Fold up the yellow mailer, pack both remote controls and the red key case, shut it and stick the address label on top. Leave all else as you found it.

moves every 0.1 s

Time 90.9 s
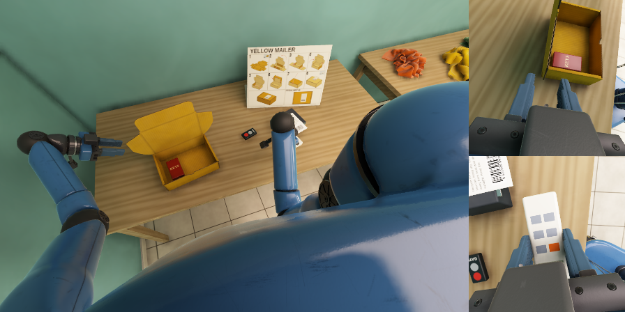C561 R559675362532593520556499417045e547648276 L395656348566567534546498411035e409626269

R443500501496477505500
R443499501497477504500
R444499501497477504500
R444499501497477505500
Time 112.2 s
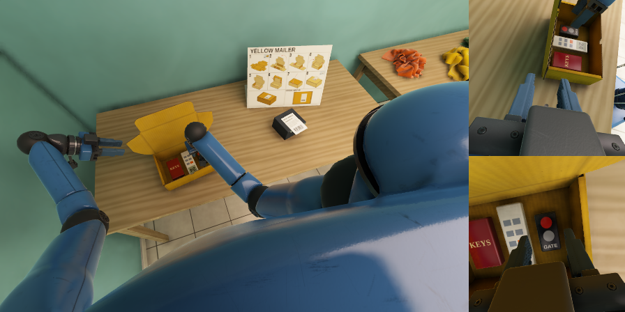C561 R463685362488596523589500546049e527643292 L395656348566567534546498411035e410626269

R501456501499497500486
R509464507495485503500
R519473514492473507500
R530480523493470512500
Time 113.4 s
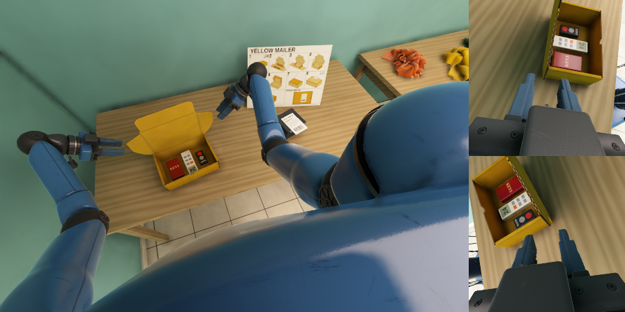C561 R486659393435572475478513597035e538628327 L395656347566567534546498411035e410626269

R487491505509466515500
R491494500506479509500
hold
hold
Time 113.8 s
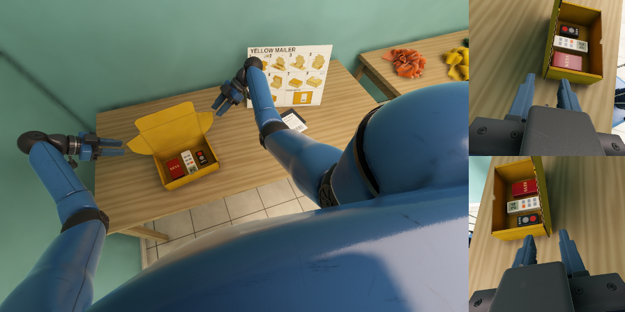C561 R483656393435567463453503588035e536620336 L395656347566567533546498411035e410626269

hold
hold
hold
hold
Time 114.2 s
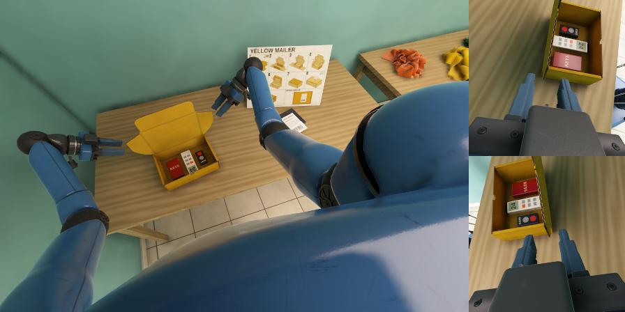C561 R483657393435567463453503588035e536620336 L395656347566567534546498411035e410626269

R499501500
hold
hold
hold
R492509494500501500495 L510510504499499500495
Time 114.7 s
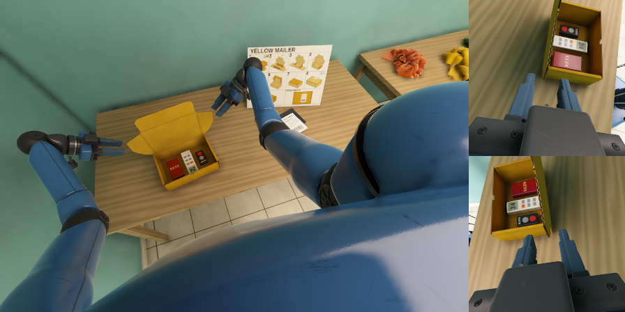C561 R483657394435567464453503588035e536620336 L395656348566567534546498411035e410626269

R483517489500502500481 L518519509499499500481
R482518489 L519519509
R487513492500501500465 L514514507500499500465
R493507496 L508508504
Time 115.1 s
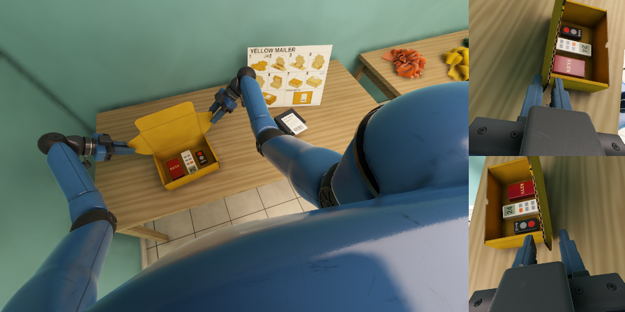C561 R476664389434567465455503589035e533623332 L402664351566567534547497412009e414628269

R498502499
hold
L501501500
hold
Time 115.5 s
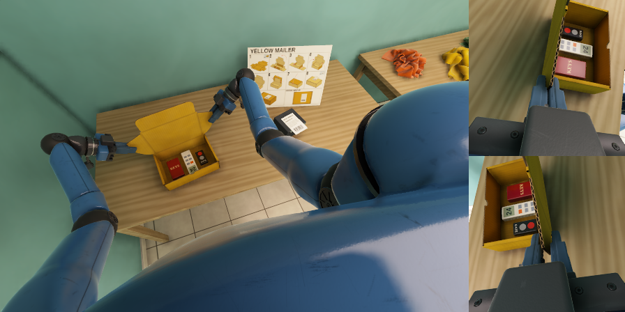C561 R475664389434567465455503589008e533624332 L403664352566567534548498412006e414628270

hold
hold
R500500499500502500500 L501501499500498500500
R502500496500511500500 L504501496499489500500
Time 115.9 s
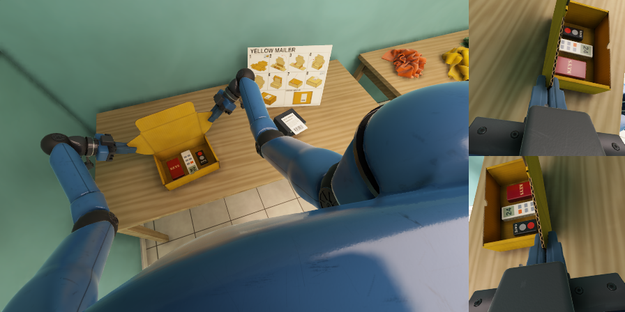C561 R475664389434567466456503590006e533624331 L403664351566567535549498413006e415629269

R503500491500522500500 L507501492500478501500
R503501485502530500500 L511502489501471501500
R502501482503533501500 L514502488502468501500
R500501481503535501500 L516502489503466502500
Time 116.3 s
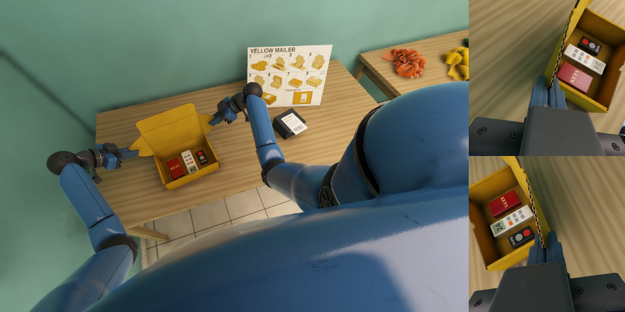C561 R477665384426567497496500600006e539640309 L406664347545567559579500439006e428642252

R495502480502540502500 L518503492502461501500
R492502479501544502500 L520503494502456500500
R491502482501540502500 L520503497502459500500
R490502487501535502500 L517503500502465500500
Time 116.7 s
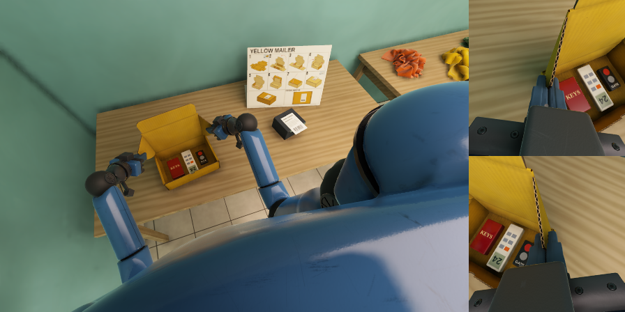C561 R475665376438565543556498583006e543648281 L413665344501565576600502497005e447648232

R489502489501532503500 L514503502502467499500
R489503490502531504500 L513504503504467499500
R489504490503531505500 L514504503505468500500
R493506489508525507500 L512507499511476502500
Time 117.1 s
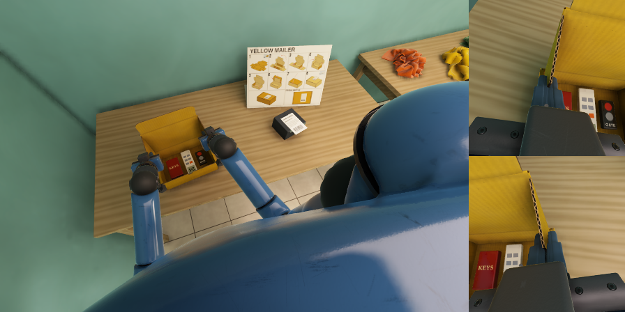C561 R471666371463560570588500547006e546649273 L420666344464560571589501545002e450649225

R500511487516513511500 L508512492518487507500
R504513487520503511500 L506513488520497510500
R505512489518498508500 L505511489516502510500
R505511492515497506500 L503509492513503509500
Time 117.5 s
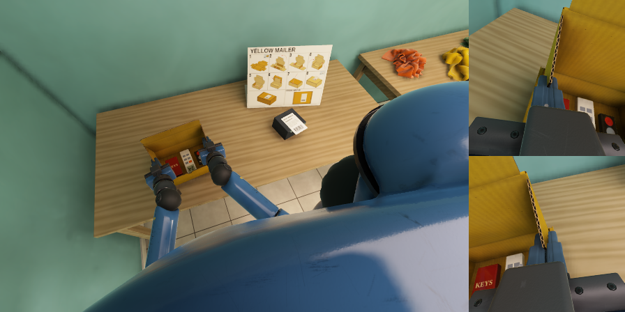C561 R472670366463534586592503538006e556648265 L423671341452534581585497553002e450648214

R505511494514497505500 L502510494512503508500
R504511495513497505500 L501510495511502508500
R502510496511497504510 L501508495509501507500
R501506497506498502500 L501504497506501504500
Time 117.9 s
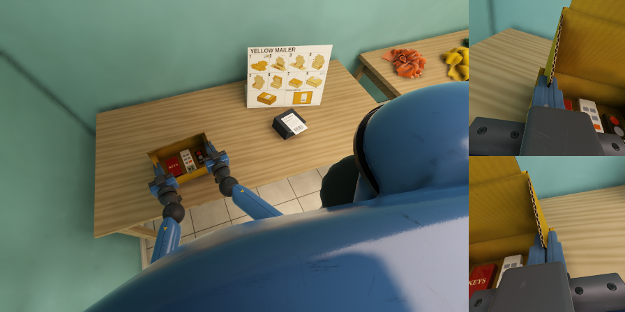C561 R474675364457514589590502543006e559647262 L424675338452514587587497548002e450647209

R501502498502500501500 L501501499
L501499500500500501500
R500500499
R504499493
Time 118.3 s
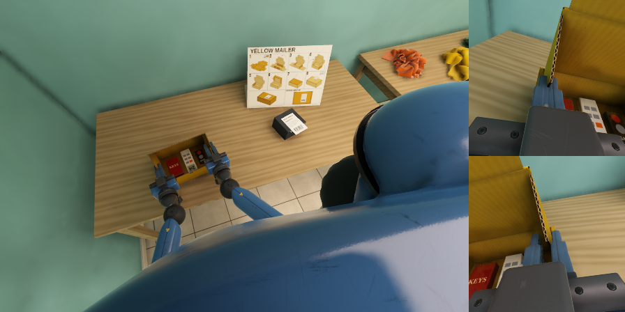C561 R474675363457512589590502543016e559647262 L424676338453513587588498548002e450647209

R508497484
R511496478
R513497477499500500538
R521501489494504499500
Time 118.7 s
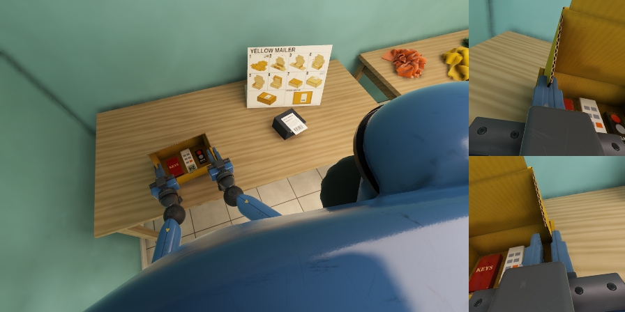C561 R479674355457513589590503543016e567645257 L424676338453513587588498548002e450647209

R529506505488507499500
R528506510486507500500
R522502507486505502500
R515497505486503505500
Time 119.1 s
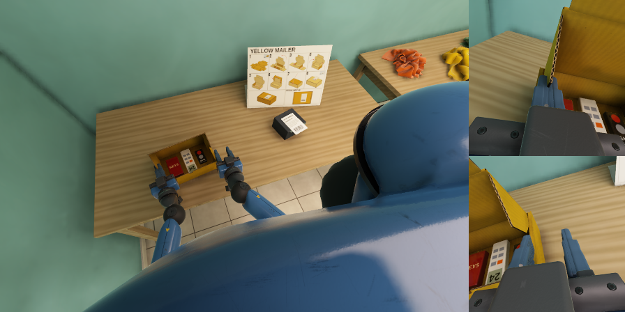C561 R490676357465531589594510533049e569644252 L424676338453513587588498548002e450647209

R509489504487501509500
R503476504489500514500
R499465505491501518500
R496460512488505519500
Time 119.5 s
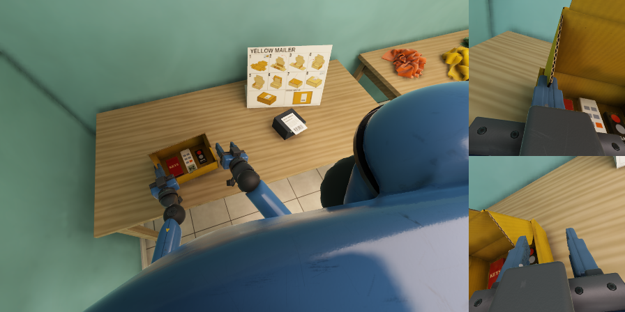C561 R493668359460538584591530529054e566644248 L424675338453513587588498548002e450647209

R495459520483509518500
R494465520480511514500
R493472516478510510500
R493474512477510507500
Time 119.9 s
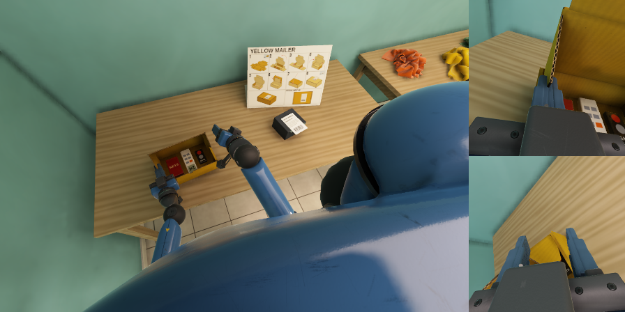C561 R490650367461553576582558501054e555648261 L424676338453513587588498548002e450647209

R493474508477511506500
R489476504476516510500
R483479501475522513500
R475481497477526514500
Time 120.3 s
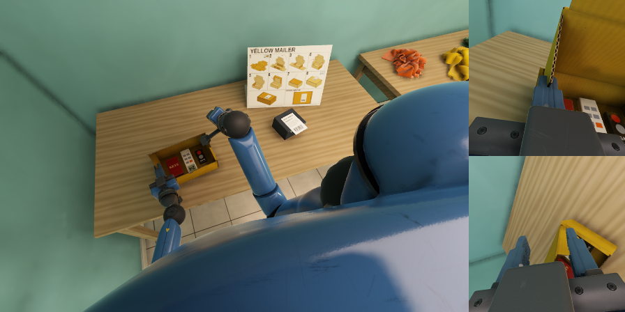C561 R484639369468572561567563460054e539647283 L424675338453513587588498548002e450647209

R469484493479526514500
R461487488485521513500
R453489483491515509500
R452496476496507504500
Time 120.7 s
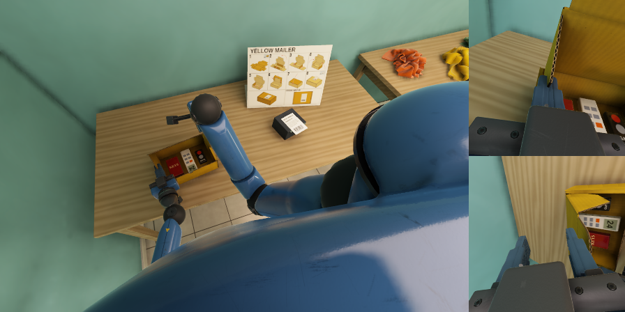C561 R467633364473581552537559428054e524642294 L424676337453513587588498548002e450647209

R456502473499501500500
R472503481
hold
hold
